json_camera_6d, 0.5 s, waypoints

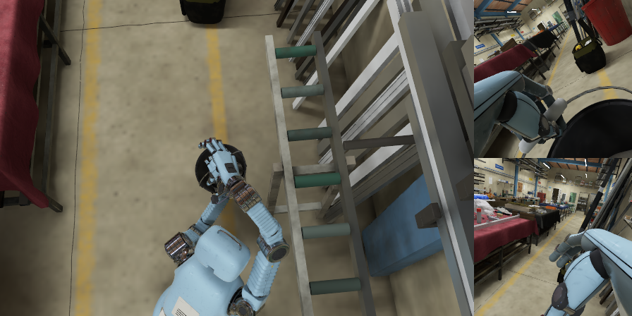R -106 21 1574, -52 27 81, -18 -96 20, 108, tips 16 23 126, 25 155 127, 7 155 127, -11 156 122, -28 156 103. L -90 31 2317, 0 17 98, 36 92 -16, 0, tips 17 -84 124, 25 -91 127, 6 -91 126, -11 -90 122, -28 -94 106. Camera 2686, -2 -38 -93
{"right": {"position": [-0.106, 0.021, 1.574], "rotation": [-0.837, 0.040, -0.546, -0.180, -0.962, 0.204], "gripper": 0.108, "thumb": [0.016, 0.023, 0.126], "index": [0.025, 0.155, 0.127], "middle": [0.007, 0.155, 0.127], "ring": [-0.011, 0.156, 0.122], "little": [-0.028, 0.156, 0.103]}, "left": {"position": [-0.090, 0.031, 2.317], "rotation": [0.931, -0.359, 0.061, 0.365, 0.917, -0.162], "gripper": 0.000, "thumb": [0.017, -0.084, 0.124], "index": [0.025, -0.091, 0.127], "middle": [0.006, -0.091, 0.126], "ring": [-0.011, -0.090, 0.122], "little": [-0.028, -0.094, 0.106]}}

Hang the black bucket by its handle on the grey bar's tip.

{"right": {"position": [-0.108, 0.018, 1.560], "rotation": [-0.837, 0.041, -0.546, -0.180, -0.962, 0.204], "gripper": 0.108, "thumb": [0.016, 0.023, 0.126], "index": [0.025, 0.155, 0.127], "middle": [0.007, 0.155, 0.127], "ring": [-0.011, 0.156, 0.122], "little": [-0.028, 0.156, 0.103]}, "left": {"position": [-0.090, 0.024, 2.301], "rotation": [0.930, -0.363, 0.056, 0.367, 0.915, -0.165], "gripper": 0.000, "thumb": [0.018, -0.095, 0.118], "index": [0.022, -0.081, 0.122], "middle": [0.006, -0.087, 0.124], "ring": [-0.011, -0.088, 0.121], "little": [-0.028, -0.094, 0.106]}}
